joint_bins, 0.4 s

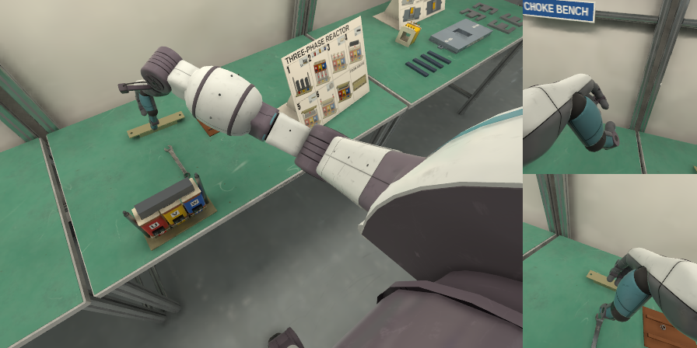R joints 54 23 -37 85 29 -69 41, 839 -100 909, 1 26 -97, 100 -7 -1, 56, tips 21 20 153, 30 96 155, 5 96 154. L joints 99 83 -98 103 36 -14 99, 758 480 1144, 52 -52 -67, -84 -44 -32, 18, tips 24 -31 134, 25 -86 135, 8 -54 93. Torso joints 536. Base. Camera 128 -41 1500, 45 -32 -83, -58 -82 0

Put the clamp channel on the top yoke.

155 107 121 50 126 160 102 120 128 128 128 128 128 128 128 128 128 128 128 128 128 128 128 128 40 128 128 128 128 128 128 128 128 128 128 128 128 128
